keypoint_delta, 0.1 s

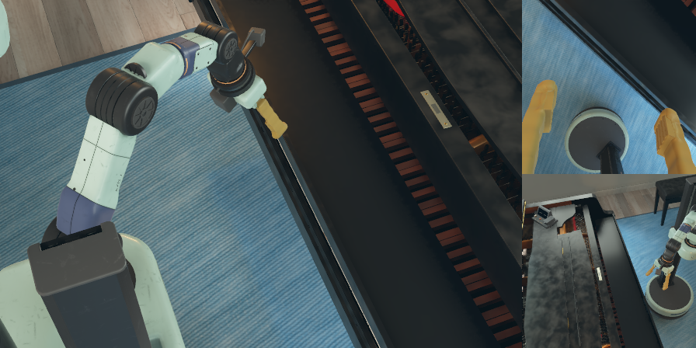R -49 1109 959, 21 95 22, 74 -1 -67, 100. Camera 2020, -3 80 60, 100 3 0

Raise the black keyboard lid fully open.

R477531525538490522515491500
